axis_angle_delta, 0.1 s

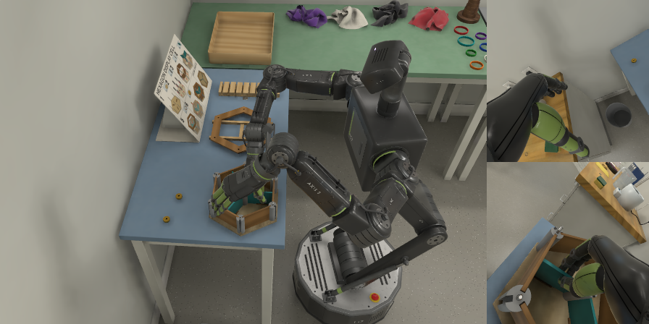R 441 39 930, 1 5 -100, 16 99 5, 2, tips 15 38 124, 24 55 126, 6 55 125, -10 43 56, -21 42 51. L 523 341 1286, -1 0 -100, -100 0 1, 96, tips 15 12 123, 21 -106 124, 4 -106 125, -13 -107 122, -28 -104 102. Base. Camera 549 1027 2207, -4 -67 -75, -100 9 -3

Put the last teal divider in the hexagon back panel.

right position: -0.1 0.0 0.0; gripper: 0.0; thumb: 0.0 0.2 0.0; index: 0.0 -0.1 0.0; middle: 0.0 -0.1 0.0; ring: 0.0 0.0 0.0; little: 0.0 0.0 0.1
left position: 0.0 0.0 0.0
base: 0.0 0.0 0.0
